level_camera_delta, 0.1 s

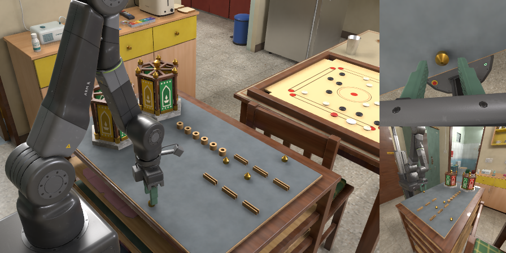R -111 775 806, 0 100 0, 41 0 -91, 40. Base. Camera 830, 0 55 83, 100 0 0

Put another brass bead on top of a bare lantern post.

R500520500 B500500500
